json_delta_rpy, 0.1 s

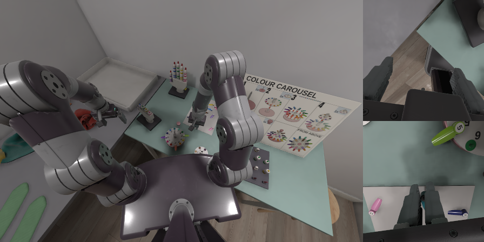R 356 -150 48, 1 0 -100, 41 91 0, 11. L 377 299 183, 1 0 -100, 0 -100 0, 94. Base. Camera 8 -10 747, 50 -7 -86, -14 -99 0

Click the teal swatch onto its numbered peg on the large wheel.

{"right": {"position": {"x": 1.2, "y": 23.7, "z": 3.8}, "rotation": {"roll": -0.2, "pitch": 0.5, "yaw": 4.2}, "grip": 0.00}}
